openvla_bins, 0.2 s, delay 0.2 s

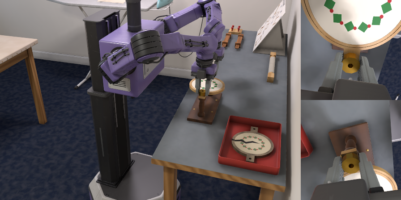R 220 -37 1417, 2 87 50, -92 -18 36, 30. L 286 -131 1576, 3 87 50, -92 -18 36, 30. Base. Camera 1598, -2 -87 -50

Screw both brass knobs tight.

128 128 128 130 201 170 0 128 128 127 130 202 171 0 128 128 128
